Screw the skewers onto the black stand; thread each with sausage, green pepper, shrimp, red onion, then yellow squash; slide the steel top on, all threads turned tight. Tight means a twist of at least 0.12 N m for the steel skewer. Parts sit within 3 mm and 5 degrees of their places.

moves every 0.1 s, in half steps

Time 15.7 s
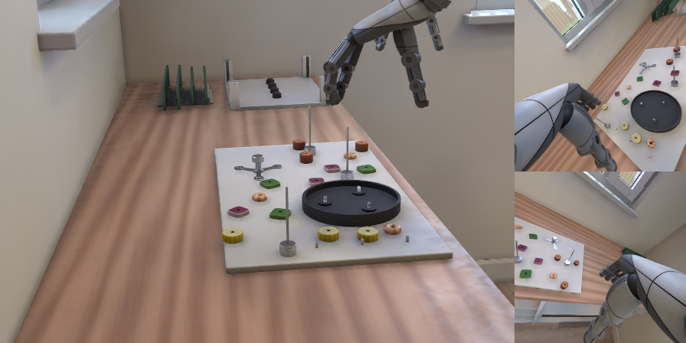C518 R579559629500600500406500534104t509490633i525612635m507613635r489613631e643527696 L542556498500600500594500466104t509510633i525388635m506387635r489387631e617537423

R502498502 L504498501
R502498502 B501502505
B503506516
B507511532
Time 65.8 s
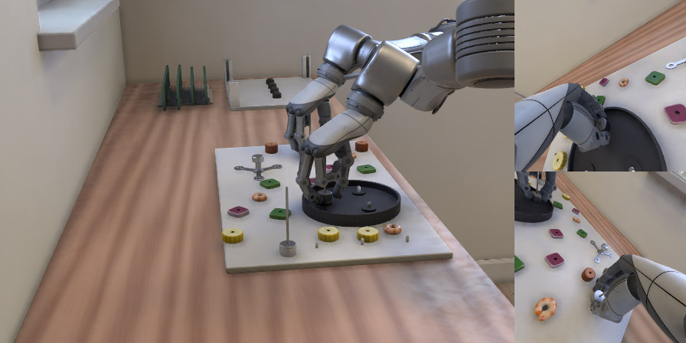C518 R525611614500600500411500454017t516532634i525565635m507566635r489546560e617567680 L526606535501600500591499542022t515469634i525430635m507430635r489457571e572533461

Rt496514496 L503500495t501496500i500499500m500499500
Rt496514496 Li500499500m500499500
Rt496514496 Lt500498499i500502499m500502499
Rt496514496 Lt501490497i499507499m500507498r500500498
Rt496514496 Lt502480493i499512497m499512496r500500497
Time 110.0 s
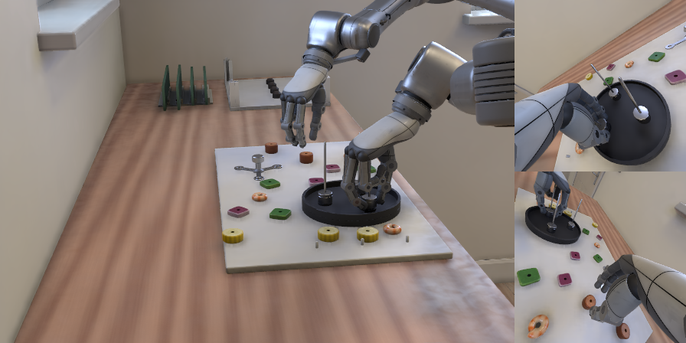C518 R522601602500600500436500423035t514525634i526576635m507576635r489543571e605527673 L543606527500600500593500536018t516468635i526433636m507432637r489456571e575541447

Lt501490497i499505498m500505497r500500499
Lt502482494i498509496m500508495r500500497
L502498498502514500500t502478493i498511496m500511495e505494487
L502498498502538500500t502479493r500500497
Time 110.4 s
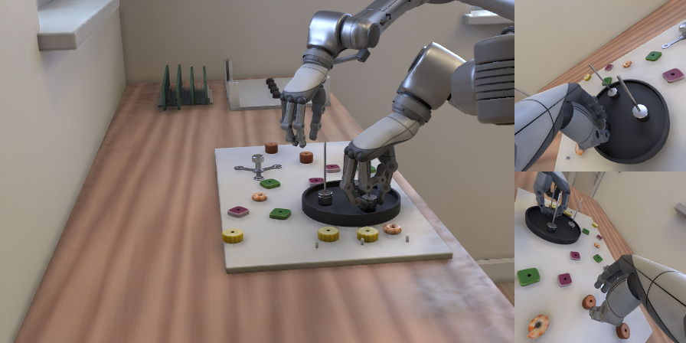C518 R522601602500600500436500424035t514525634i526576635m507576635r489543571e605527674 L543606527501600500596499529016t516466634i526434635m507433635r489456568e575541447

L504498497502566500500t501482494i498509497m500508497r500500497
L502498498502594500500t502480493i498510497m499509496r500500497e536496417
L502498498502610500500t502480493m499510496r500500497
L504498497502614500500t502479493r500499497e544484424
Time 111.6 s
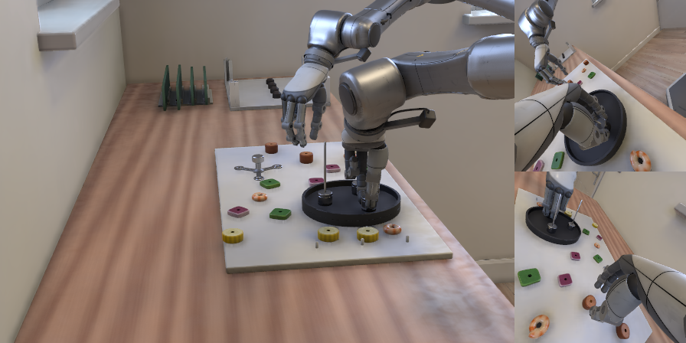C518 R522601602499600500436500424035t514525634i526576635m507576635r489543571e605528674 L543606526499600498486498401015t516465634i526434635m506433635r489454560e584533430

L500498500502610498500t501480493
L502498502500614498500t501481493e452550594
L502498500500614498500t501480493
L502498500500612498500t501480493e459518610
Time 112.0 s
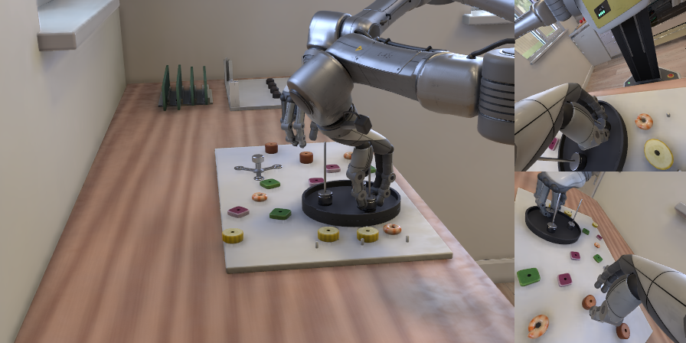C518 R522601602500600500436500424035t514525634i526576635m507576635r489543571e606528674 L543606526498600500419499441015t516465634i526434635m506433635r488454560e576545445

L502496500498592498500t501480493m500509496e469498598
L502496500498568498500t500485495i498508497m500507497
L502498500498538498500t500495499i499503499m500502499
L502498500498516500500t500500499i500499500m500499500
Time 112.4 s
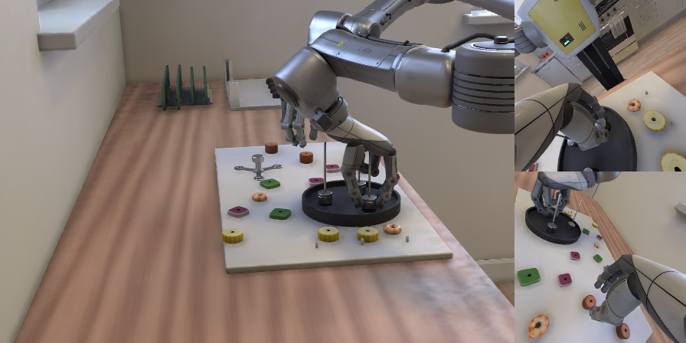C518 R522601602500600500436500423035t514525634i526576635m507576635r489543571e605527674 L543606526499600500402499479017t516466634i526433635m506433635r488454560e572545458

Lt500501500
L502498500500496500500i500499500m500499500
Re495504497 L502498500500476498500i500499500m500499500e502494489
L504498499500452498500t500502500i500497500m500497500
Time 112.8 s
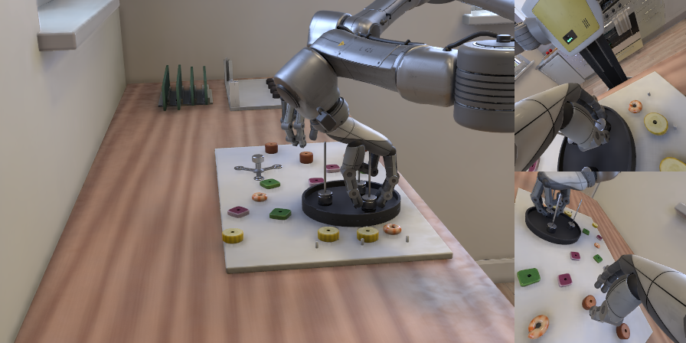C518 R522601602500600500436500423035t514525634i526576635m507576635r489543571e605527674 L543606526499600500405499469020t516468634i526432635m506431635r488454560e572544457

L502498500498424500500t500503500i500496500m500496500
L502498498500400500500t500503500e527488415
L502498498500388500500m500498500r500501502
L502498498500388498500r500501506e540460416
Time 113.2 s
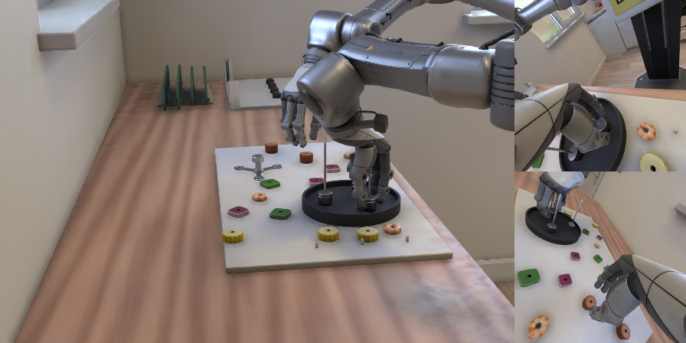C518 R522601602500600500436500423035t514525634i526576635m507576635r489543571e606528674 L543606526499600499450498414027t515471634i526428635m506428635r488454561e578541440

L502500500502390500500m501500500r500501507
L500500500502396500500r501501506e536420456
L502498498502408500500r501501505
L502498498502422500500r501501504
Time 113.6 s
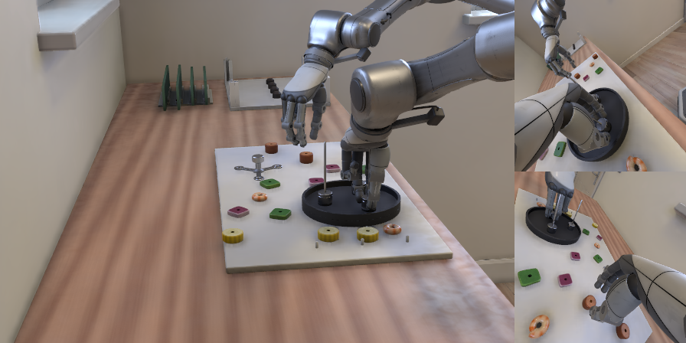C518 R522601602500600500436500424035t514525634i526576635m507576635r489543571e605527674 L543606526499600498518498402027t515471634i526428635m507428635r489456569e585524431

L504500499502432498500r500501503e511496483
L506502501502428498500e503576465
L504502497502410500500e497612466
L500498498502396502500
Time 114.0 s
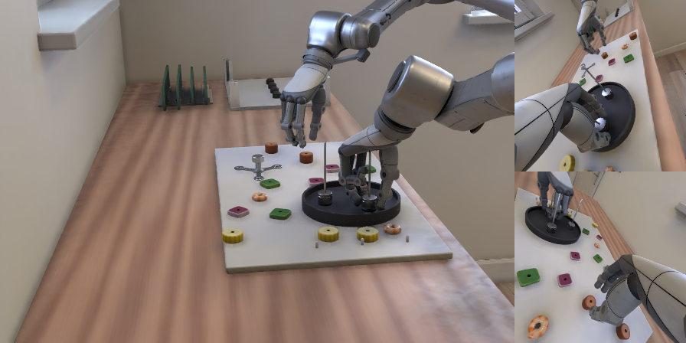C518 R522601602500600500436500423035t514525634i526576635m507576635r489543571e605528673 L544606526501600499569498428027t515471634i526428635m507428635r489457571e587532425

L500496500503388504500
L500498500500384502500
L500500498500384502500e455522581
L500498498500394502500t500498500i500502500m500503500
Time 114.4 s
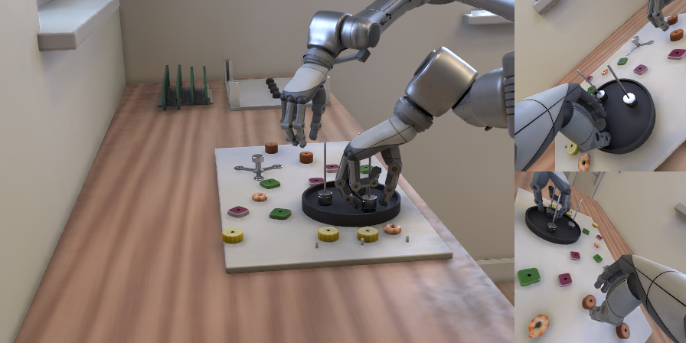C518 R522601602500600500436500424035t514525634i526576635m507576635r489543571e606528674 L544606527501600501600499501027t515471634i526428635m507428635r489457571e580542436

L500498498498414500500t501496500i500505500m500505500
L502498498498442500500m500505500
L503498495498470500500t501496500i500505500m500501500
Lt500501500i500505500
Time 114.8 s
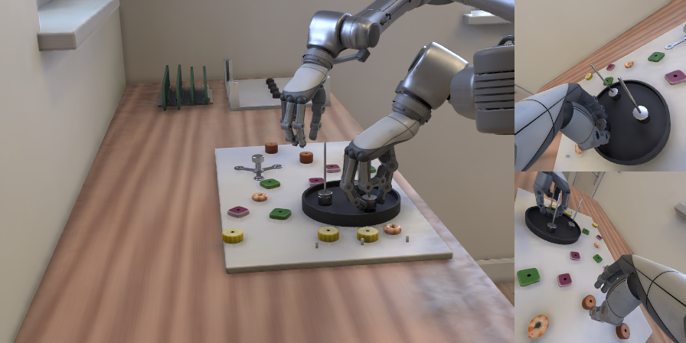C518 R522601602500600500436500423035t514525634i526576635m507576635r489543571e605528673 L544606527500600500593500536020t515468634i526433636m507431636r489457571e575543447

Lt500498500i499501500m500503499
Lt501490497i498505498m499507497r500500498
L504500497500508500500t502482495i498508497m499510496r500500497
L504500497502528500500t502480493i498511496m499511496r500500497e509494476
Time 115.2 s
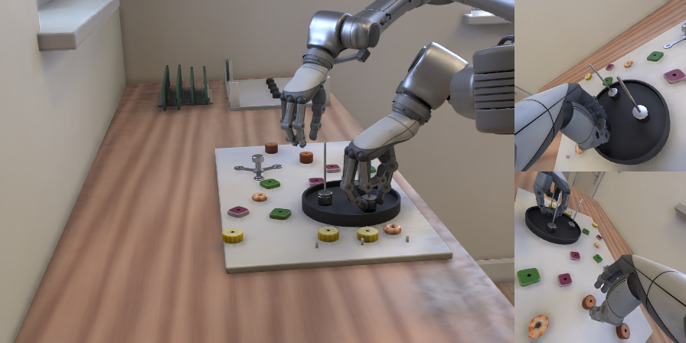C518 R522601602500600500436500423035t514525634i526576635m507576635r489543571e606528674 L544606527501600500595500532017t516466634i526433635m506433635r489457569e575543447

L504498497502552500500t501480493r500500497
L502498498502578500500t501481494r500500497
L502498498502594500500t501481494r500500497
L504498497502602502500t501481494r500500497e542490418
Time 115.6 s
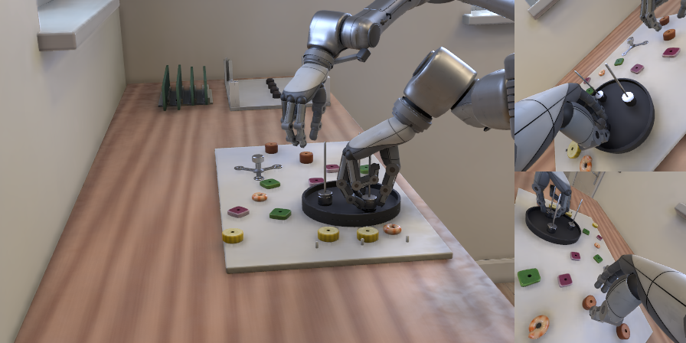C518 R522601602500600500436500423035t514525634i526576635m507576635r489543571e605527673 L544606527501600499597499477016t516466634i526434635m506434635r489457565e580542435

L504498497502604502500t501481493r500499497
L502498498502604500500t501481494r500499497
L502498498502598500500t500481494r500499497
L502498498502586500500t500481494r500499498e509440502
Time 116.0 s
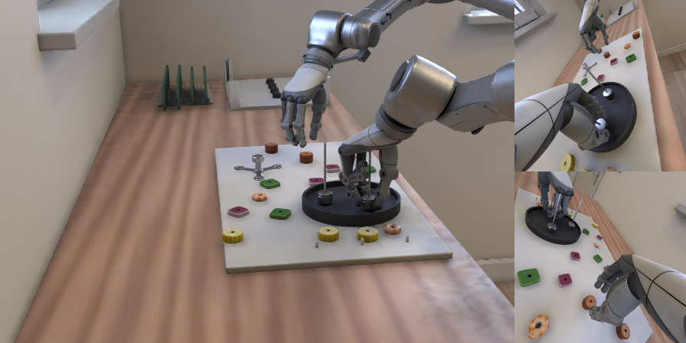C518 R522601602500600500436500424035t514525634i526576635m507576635r489543571e605527674 L544606526500600499558499419016t516466634i525434635m506434635r489455562e586535425

L502498498502576500500t500481494e499422527
L499498496502570500500t500481494r500498499
L500498498500568500500t500481493e486510519
L500498498500568500500t500481493e479570508
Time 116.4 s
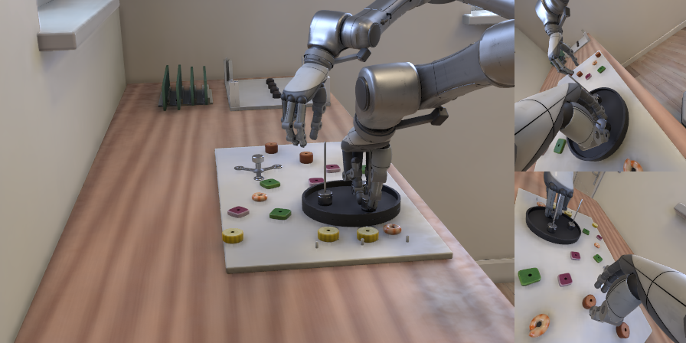C518 R522601602499600500436499424035t514525634i526576635m507576635r489543571e605528674 L544606526499600499511499401016t516466634i525434635m506434635r489453560e586526429

L500498498500578498500t500480493
L502498498500590498500t499481493
L502498500500600498500t499481494
L502498500500602498500t499481494e456548585
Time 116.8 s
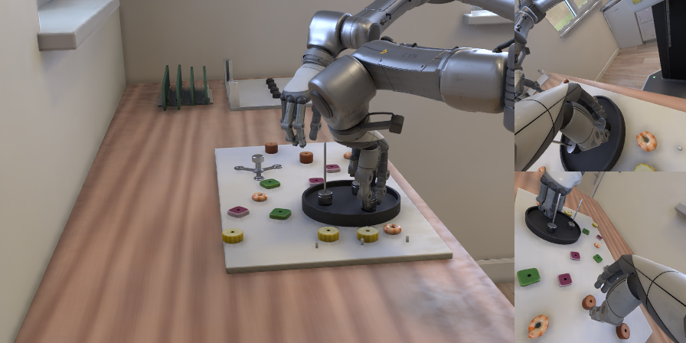C518 R522601602500600500436500424035t514525634i526576635m507576635r489543571e605528674 L543606526499600500448499415016t516466634i526434635m506434635r489453560e580541436

L502498500500602498500t499481493
L502498500498602498500t499481493e462520604
L502498500498592500500t499480493e471498596
L502498500498572500500t499480493
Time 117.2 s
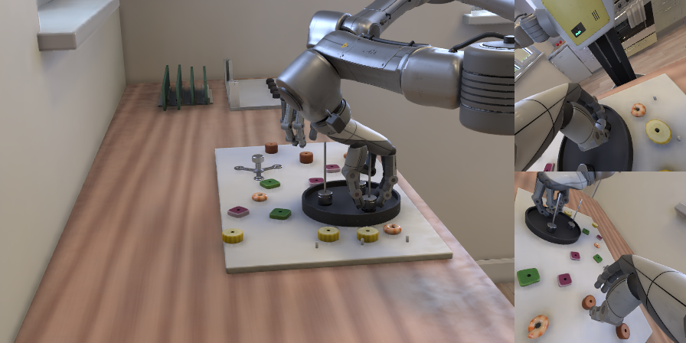C518 R522601602500600500436500423035t514525634i526576635m507576635r489543571e605527674 L543606526499600501406500467016t516466634i526434635m506435635r489453560e573544453

L502498500498546500500t499490497i499505498m500504498
L502498500496522501500t500500501i500501500m500499500
Lt500501500i500499500
L502498500498502500500m500499500
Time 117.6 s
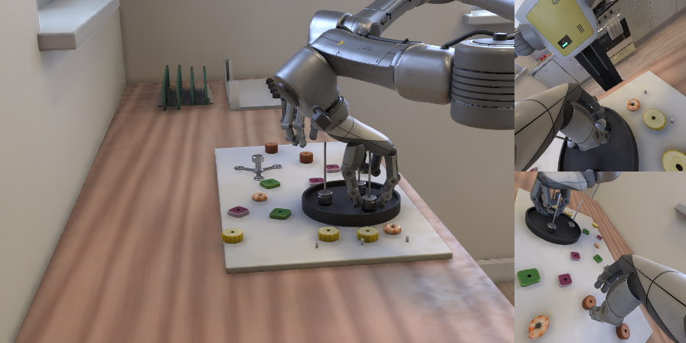C518 R522601602500600500436500423035t514525634i526576635m507576635r489543571e606528674 L543606526499600500402499481019t515468634i526433635m506433635r489453560e572544459

L502498498498488500500t500500499i500499500m500499500
L502500498498466500500t500500499i500499500m500499500e502498481
L502500498498436500500t500503500i500496500m500496500
L502498498500408500500m500497500e521488424
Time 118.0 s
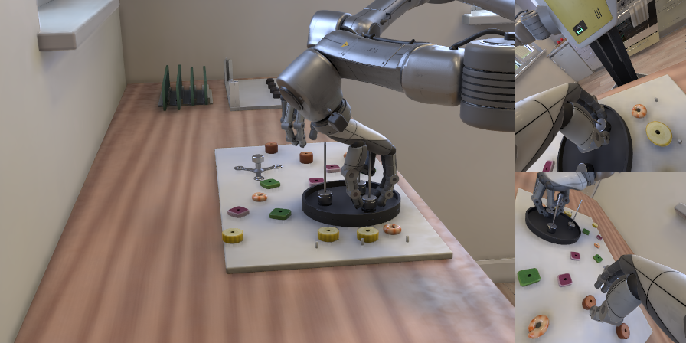C518 R522601602500600500436500423035t514525634i526576635m507576635r489543571e605527674 L543606527499600500413499451023t515470634i526430635m506431635r489453560e573543453

L502498498500392500500
L502498498500388500500m500498500r500502504e537472411
L502500498500390500500i500499500r500501506
L502500498500396500500m501498500r500501506e537436443
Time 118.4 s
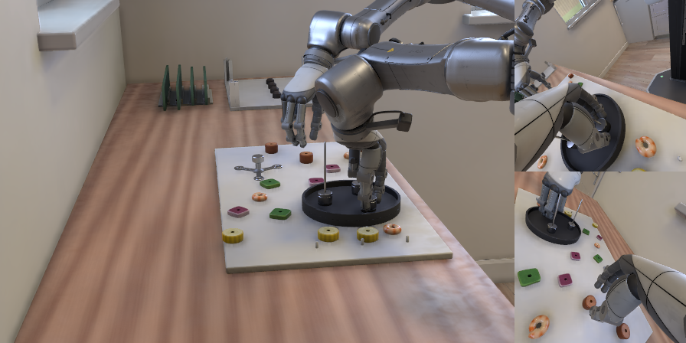C518 R522601602500600500436500424035t514525634i526576635m507576635r489543571e606528674 L543606526499600498475498403027t515471634i526428635m506428635r489455565e581536435

L502498500502404500500r500501506
L500498500502418500500r500501505e524406497
L502500500502430500500r500501504e516438501
L504500499502436500500r500501502e510508480
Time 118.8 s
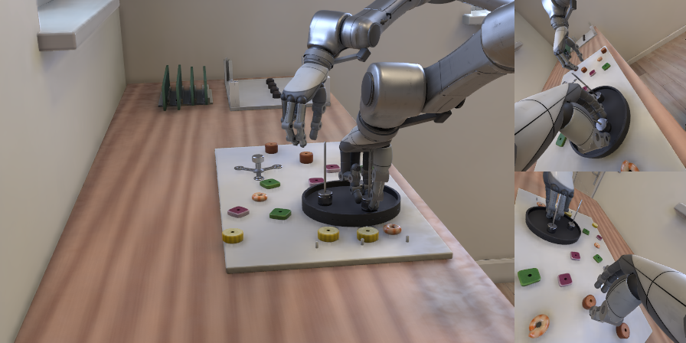C518 R522601602500600500436499424035t514525634i526576635m507576635r489543571e605528674 L544606526500600498531498405028t515472634i526428635m507427635r489456571e586519432

L506502501502428500500e503586456
L502500498502412500500e495614466
L500498498502398502500
L500498500502390502500e473558530
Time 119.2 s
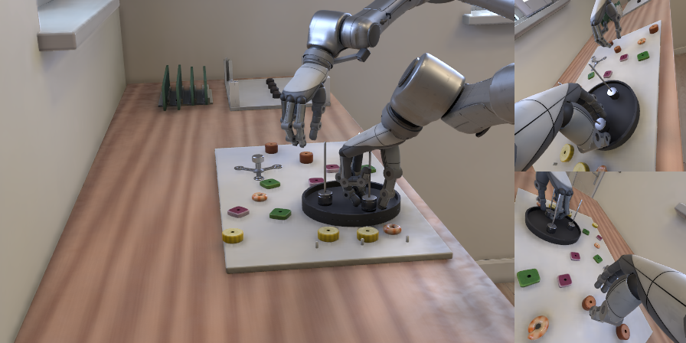C518 R522601602500600500436500424035t514525634i526576635m507576635r489543571e605527674 L544606526501600499582498443028t515472634i526428635m507427635r489457571e585536426

L500498500500386502500
L500498498500384502500
L500498498500394502500t500498500i500502500m500503500e458516584
L501498496498416502500t501496500i500504500m500505500
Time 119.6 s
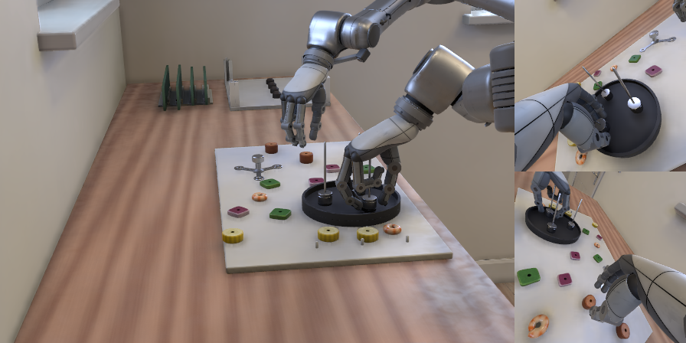C518 R522601602500600500436500424035t514525634i526576635m507576635r489543571e605528674 L544606527501600501598499517026t515471634i526429635m507429635r489457571e578541440

L504498497498446500500i500504500
L504500497498474500500t501496500i500504500m500505500
Li500504500m500501500
Lt500501500i499500500
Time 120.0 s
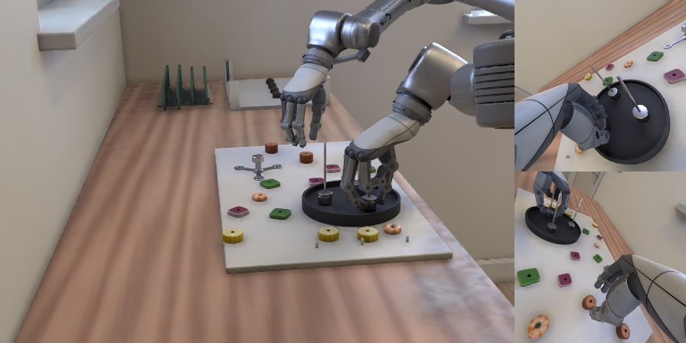C518 R522601602500600500436500423035t514525634i526576635m507576635r489543571e605528673 L544606527500600500594500535020t516468634i526432636m507431636r489457571e575542447

Lt500494498i499503499m500504498r500500499
L504500497502510500500t501486496i498507498m499508497r500500497
L504500497502532500500t502480494i498510497m499511496
L504498497502560500500t501481494r500500497e521494445
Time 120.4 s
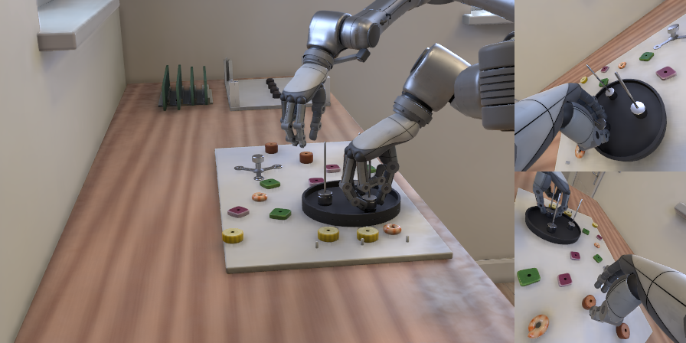C518 R522601602500600500436500423035t514525634i526576635m507576635r489543571e605528673 L544606527501600500598499520016t516466633i525433635m506433635r489457568e576542445

L503498495502588500500t501481494i499511497m500510496r500500497
L501500496502608500500t501482494r500500497e543492413
L503500495502614500500t501481494r500500497
L503500495502614500500t501481494i498509497r500499497
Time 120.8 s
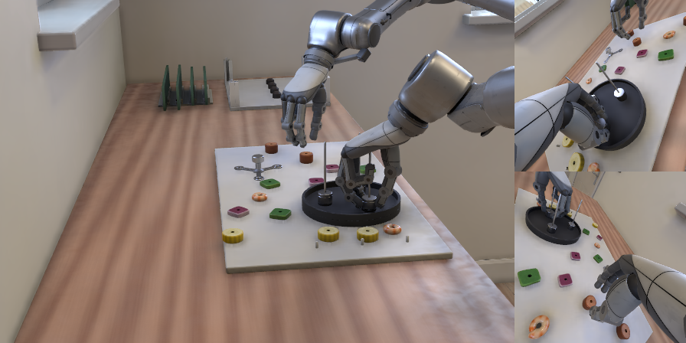C518 R522601602500600500436500424035t514525634i526576635m507576635r489543571e605528673 L544607526501600498585498448016t516465634i526434635m506433635r489457565e583539429

L504500497502612500500t501481494r500499497e525448472
L504500497502604500500t501482494r500499497e513412503
L501500496504588499500t501482494r500499498
L497498496502574500500t501482494i498510497r500499498e492464528
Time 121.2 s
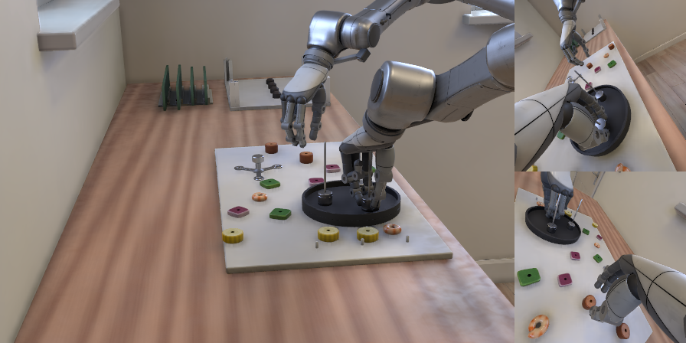C518 R522601602500600500436500424035t514525634i526576635m507576635r489543571e605527674 L544607526500600499532499405016t516465634i526433635m506433635r489455561e587524428

L498498498500570500500t501482494r500499499e484544509
L500500498500582500500t501481493r500498499e475600507
L500500498502596498500t500481493
L500498498502606498500t500482493
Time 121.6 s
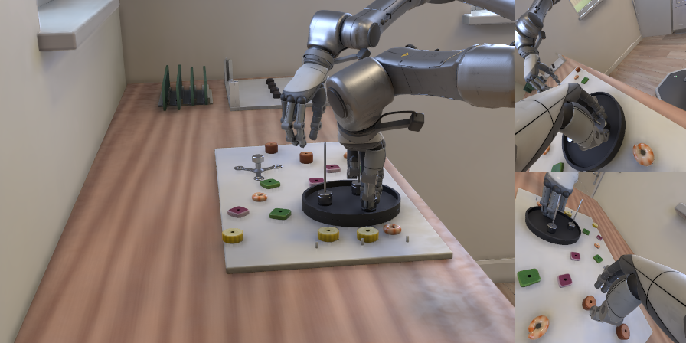C518 R522601602499600500436500424035t514525634i526576635m507576635r489543571e605528673 L543607526499600499471499404016t516465633i525433635m506433635r489453560e582537431

L500498500500612498500t500482494
L502498500500614498500t500482494e454538603
L502498500500612498500t500482494
L502498500500596500500t500481494e469498598
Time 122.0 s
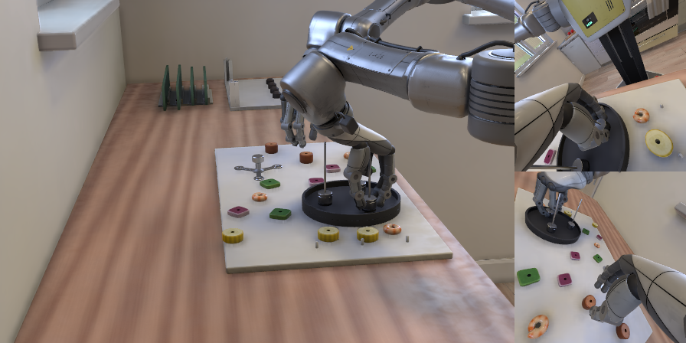C518 R522601602500600500436500423035t514525634i526576635m507576635r489543571e605528673 L543607526499600501411500454016t516466634i525434635m506434635r489453560e574546449

L502498500498574500500t500484495i499508497m500508497
L502498500498544500500t500493498i500503499m500503499
Lt500499500i500499500m500499500
Lt500501500
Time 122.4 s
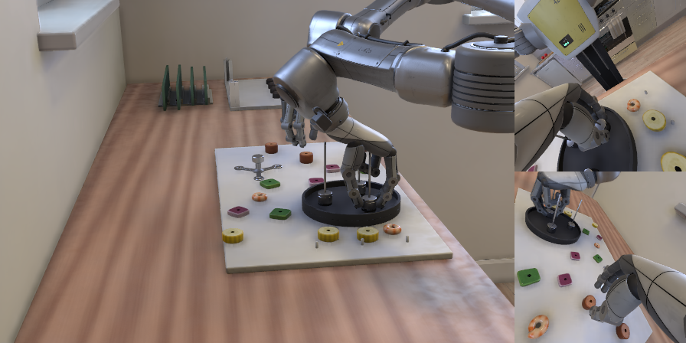C518 R522601602500600500436500423035t514525634i526576635m507576635r489543571e606528673 L543606526500600500402500479018t516468634i526433635m506433635r489453560e572545458

Li499499500m500499500
L502498500498482500500i500499500m500499500
L502498500500458500500t500501500i500497500m500497500e505496473
L502500498500428500500t500503500i500496500m500496500
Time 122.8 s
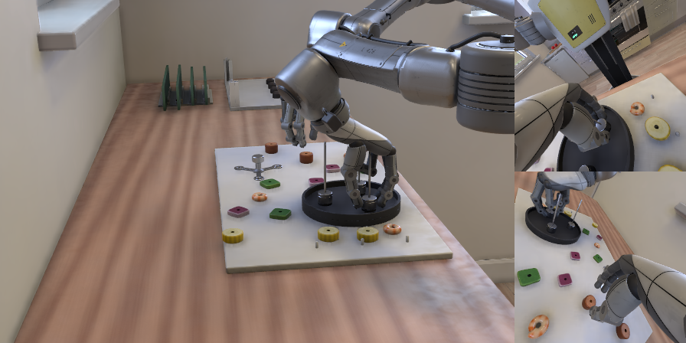C518 R522601602500600500436500423035t514525634i526576635m507576635r489543571e606528673 L543606526499600500408499460022t515469634i526431635m506431635r489453560e572544455

L502500498500404500500t500503499i500497500e524490419
L504500497500390500500
L502498498500386500500t500501500i500499500r500502505e539464412
L502500498502390500500t500500501
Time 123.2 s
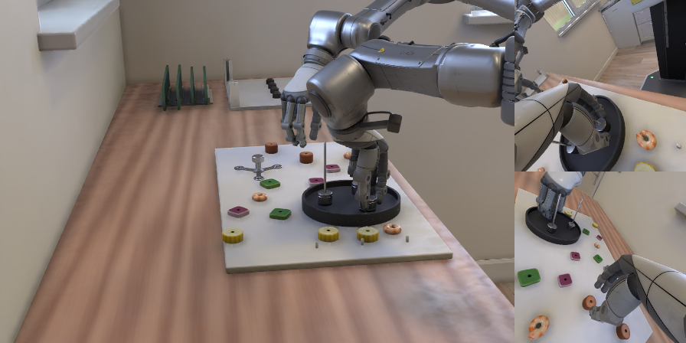C518 R522601602500600500436500423035t514525634i526576635m507576635r489543571e606528674 L543607526499600498464498407027t515472633i525428635m506428635r489454563e579539437

L502500498502394500500m500499500r500501506e537426450
L502500498502404500500r500501506e529404482
L502498498502420500500r500501505e522420496
L504500499502432500500r500502504e512488487
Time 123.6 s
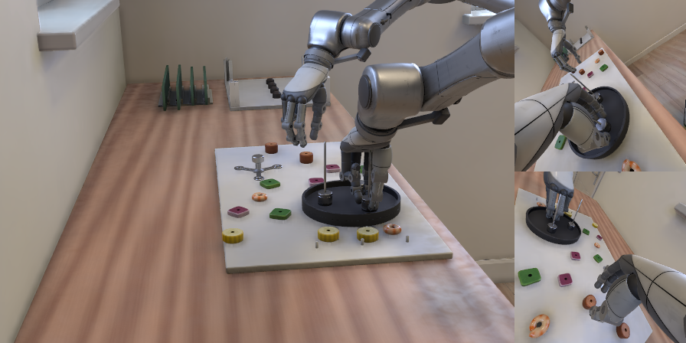C518 R522601602500600500436499424035t514525634i526576635m507576635r489543571e605527674 L543606526500600498527498404028t515471634i525427635m506427635r489456570e586522431

L506502501502430498500r500501502e505570464
L504502499502414500500e499612464
L499498496502398502500
L500498498501388504500
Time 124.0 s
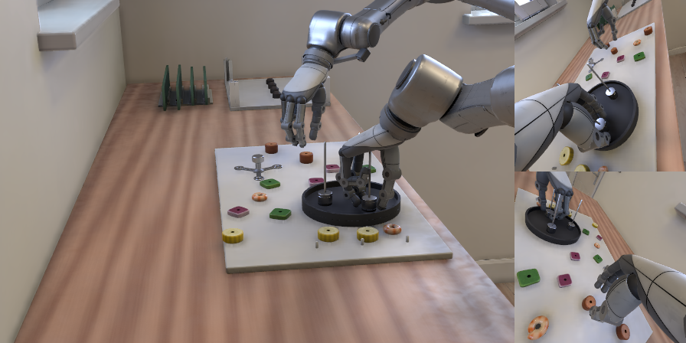C518 R522601602500600500436500424035t514525634i526576635m507576635r489543571e605527673 L544607526501600499580498440028t515471634i525427635m506427635r489457571e586537425

L500498500500384502500
L500498500500384502500e455526581
L500500498500390502500t500498500i500502500m500502500
L501498496498410502500t501495500i500505500m500505500
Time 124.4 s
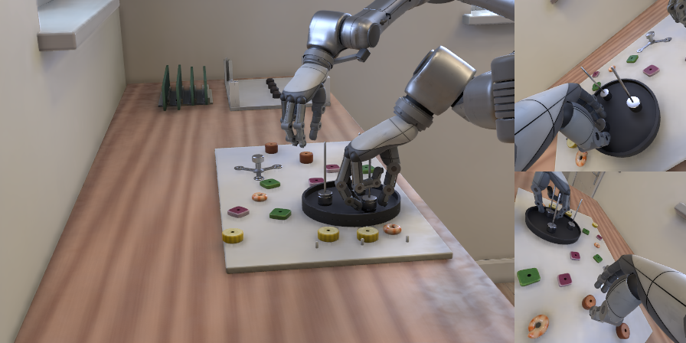C518 R522601602500600500436500423035t514525634i526576635m507576635r489543571e605527673 L544607527501600501599499515026t515470634i525428635m506428635r489457571e578544439

L503498495498436500500e477508558
L503498495498466500500t501496500i500505500m500505500
Lt500501500i500505500m500505500
L504498497500498500500t500499500i500501500m500501500
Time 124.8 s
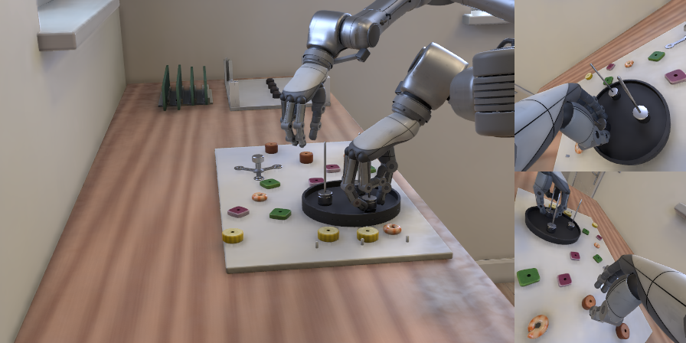C518 R522601602499600500436499423035t514525634i526576635m507576635r489543571e606528673 L543606527500600500593500536020t515468635i526433636m506433636r489457571e575544447

L504500497t501490497i499504498m500504498r500500499
L504500497500506500500t502481494i498508497m500507496r500500497
L504500497500526500500t502478492i498511496m500510495
L502498498502552500500t502480493r500500497
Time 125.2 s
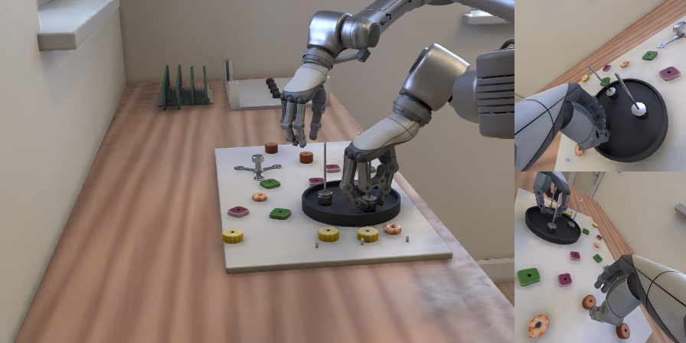C518 R522601602500600500436500423035t514525634i526576635m507576635r489543571e606528673 L544607527501600499597499525016t516465634i525433635m507433635r489457568e575544446

L502498498502580500500t502480493r500500497e530496427
L502498498502602502500t502480493r500500497
L504498497502612502500t502480494r500500497e546490415
L504498497502614500500t502480494r500499497
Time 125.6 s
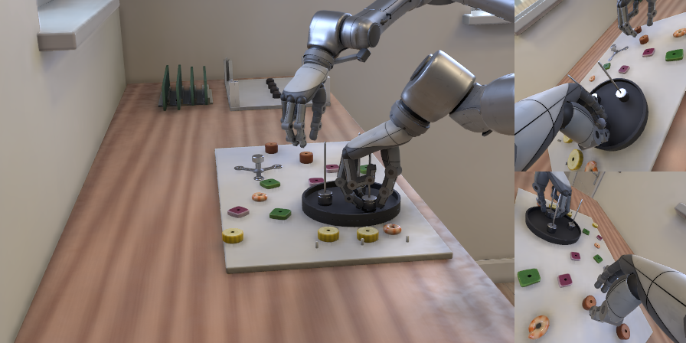C518 R522601602500600500436500423035t514525634i526576635m507576635r489543571e606528673 L544607526501600498589499454016t516465634i526433635m507433635r489457565e583542430

L504500497502614500500t502480494r500499497
L504500497502610500500t502480493r500499497e518430488
L502500498504596499500t501481493r500499498
L500500498502580500500t501481493
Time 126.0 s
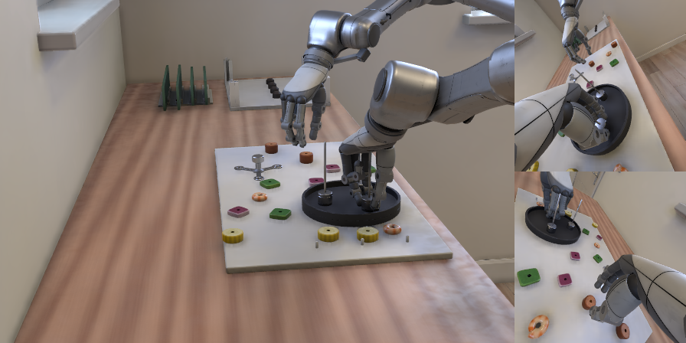C518 R522601602500600500436500424035t514525634i526576635m507576635r489543571e606528674 L544607526500600499535499406016t516465634i526433635m507433635r489455561e587530426

L500498498502574500500t501481493r500499499e486510519
L500500498500580498500t501481494r500498499
L500500500502590498500t501480494
L502498500502600498500t501481494
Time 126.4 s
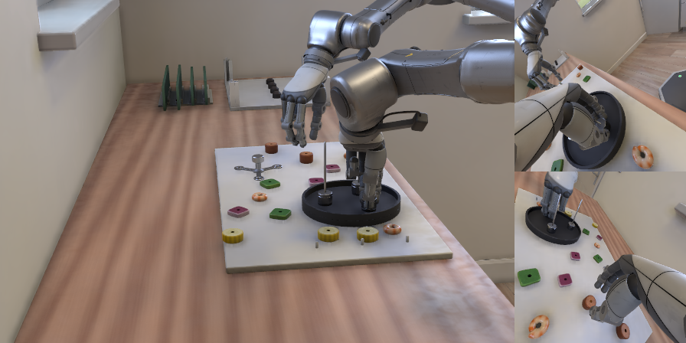C518 R522601602499600500436500424035t514525634i526576635m507576635r489543571e606528673 L543607526499600499475499403016t516465634i526433635m507433635r489453560e583536431

L502498500500608498500t501480494
L502500500500612498500t501480493e455540597
L502500502500614498500t501480493
L504498501498602498500t501480493
